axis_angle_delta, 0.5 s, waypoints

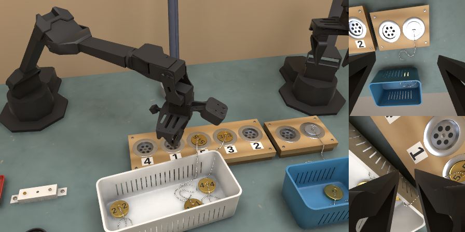R 359 -26 120, -3 2 -100, -92 39 4, 16. L 257 367 260, 3 -4 -100, 7 100 -4, 66. Camera 912 -71 667, -76 6 -64, 8 100 0

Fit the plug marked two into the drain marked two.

right position: 8.3 -8.9 0.3; rotation: 0.08 0.12 0.99 32.1
left position: 0.0 0.0 0.0; rotation: -0.71 -0.58 -0.40 0.1
